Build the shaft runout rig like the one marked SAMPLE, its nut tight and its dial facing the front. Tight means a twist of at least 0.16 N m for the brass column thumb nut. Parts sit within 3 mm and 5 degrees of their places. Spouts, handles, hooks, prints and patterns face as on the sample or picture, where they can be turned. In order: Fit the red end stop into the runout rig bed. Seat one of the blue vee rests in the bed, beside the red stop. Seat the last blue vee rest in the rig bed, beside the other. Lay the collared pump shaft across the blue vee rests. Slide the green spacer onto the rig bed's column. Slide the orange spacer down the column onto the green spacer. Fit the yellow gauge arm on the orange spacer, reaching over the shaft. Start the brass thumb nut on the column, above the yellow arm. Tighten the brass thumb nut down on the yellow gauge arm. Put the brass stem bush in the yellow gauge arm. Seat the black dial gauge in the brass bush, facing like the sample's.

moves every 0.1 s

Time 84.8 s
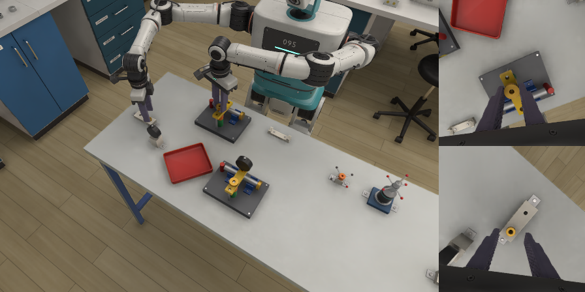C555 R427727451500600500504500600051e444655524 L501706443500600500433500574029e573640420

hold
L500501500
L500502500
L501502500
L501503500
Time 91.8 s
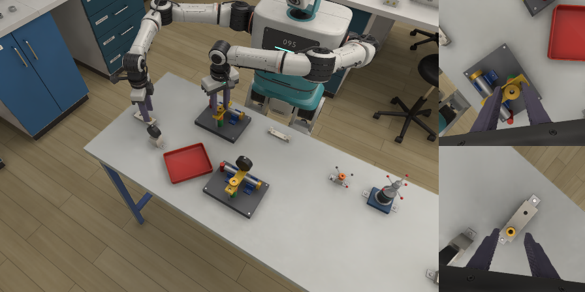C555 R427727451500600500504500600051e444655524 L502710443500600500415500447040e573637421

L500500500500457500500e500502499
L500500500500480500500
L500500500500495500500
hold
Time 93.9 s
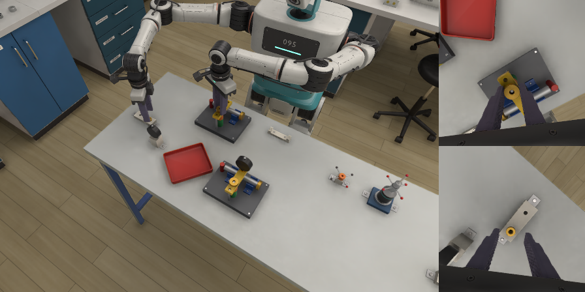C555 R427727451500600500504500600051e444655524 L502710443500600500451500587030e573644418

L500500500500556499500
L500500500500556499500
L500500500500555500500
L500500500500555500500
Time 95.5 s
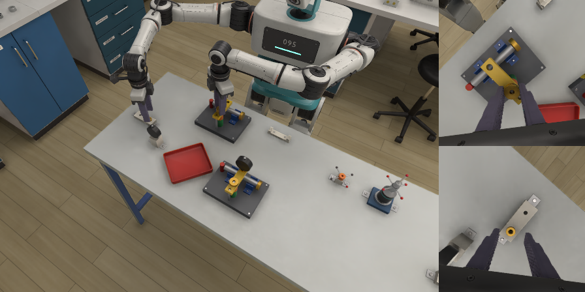C555 R427727451500600500504500600051e444655524 L502710443500600500530500405030e572650418

L500501500500556500500
L500501500500543500500
L500500500500521500500
hold
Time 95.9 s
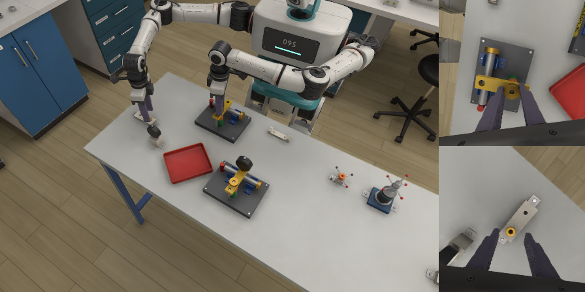C555 R427727451500600500504500600051e444655524 L502710443500600500481500402030e572651418

hold
L500500500500500500510
hold
hold
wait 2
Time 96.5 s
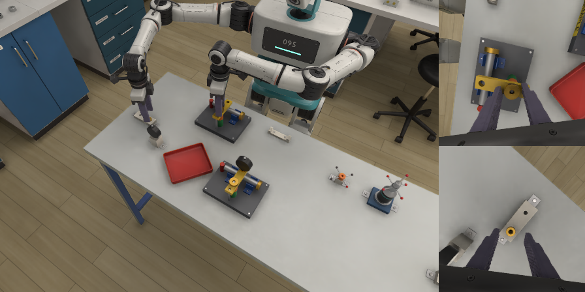C555 R427727451500600500504500600051e444655524 L502710443500600500481500402040e572651418

hold
L500500500500496500500
L500500500500476500500
L500500500500456500500
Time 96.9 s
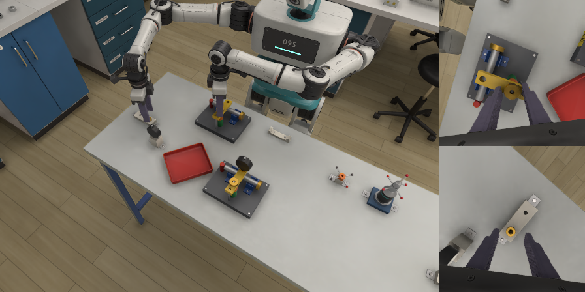C555 R427727451500600500504500600051e444655524 L502710443500600500505500400040e572651418

L500500500500447500500
L500500500500445500500
L500500500500444500500
L500500500500444500500
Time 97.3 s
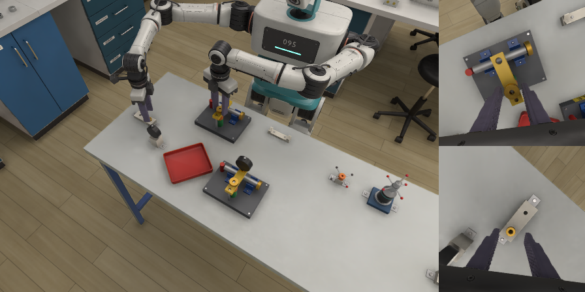C555 R427727451500600500504500600051e444655524 L502710443500600500577500436040e572650418

L500500500500445500500
L500500500500445500500
L500500500500445500500
L500500500500445500500
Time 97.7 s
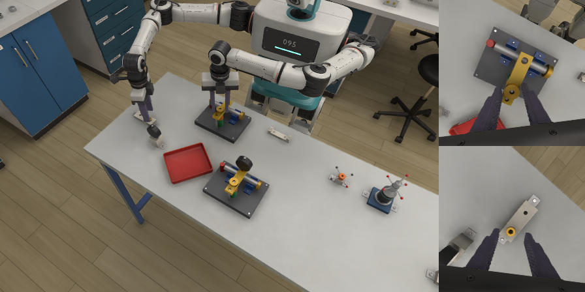C555 R427727451500600500504500600051e444655524 L502710443500600500599500514040e572648418

L500500500500444500500
L500500500500444500500
L500500500500445500500
L500500500500445501500
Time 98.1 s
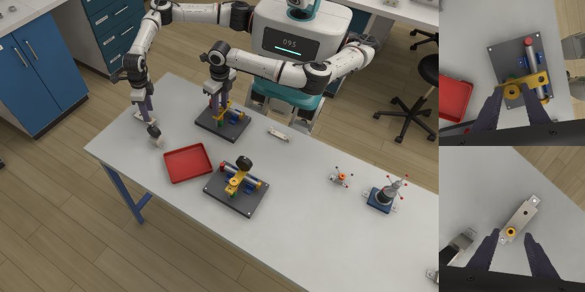C555 R427727451500600500504500600051e444655524 L502710443500600500556500583040e572647418

L500500500500444501500e500500499
L500500500500444500500
L500501500500445500500
L500500500500445500500
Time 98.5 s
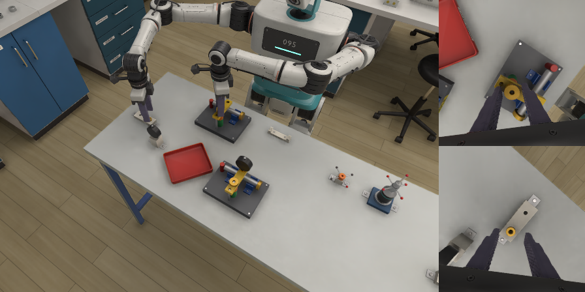C555 R427727451500600500504500600051e444655524 L501711443500600500486500599040e572646418

L501500500500445500500
L500500500500445500500
L500500500500444500500
L500500500500444500500
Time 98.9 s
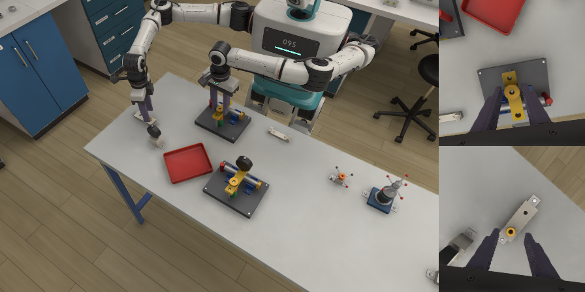C555 R427727451500600500504500600051e444655524 L502711443500600500412500547040e573644419

L500500500500445500500
L500500500500445500500
L500500500500445500500
L500500500500444500500
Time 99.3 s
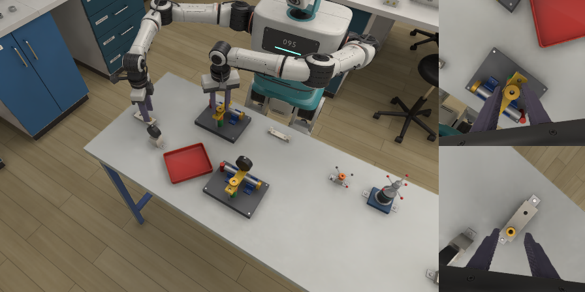C555 R427727451500600500504500600051e444655524 L502711443500600500406500467040e573641419

L500500500500444500500
L500500500500449499500
L500500500500468499500
L500499500500488500500
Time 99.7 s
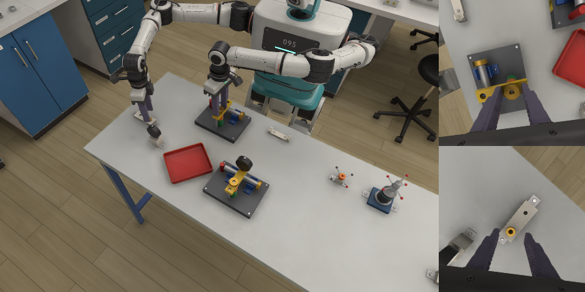C555 R427727451500600500504500600051e444655524 L502710443500600500441500419040e573638421

L500500500
L500500500500501500488
L500500500500501500500
hold
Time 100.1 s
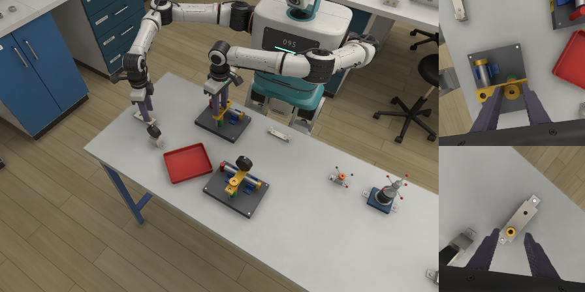C555 R427727451500600500504500600051e444655524 L502710443500600500441500419040e573638420

hold
hold
hold
L500500500500504500500
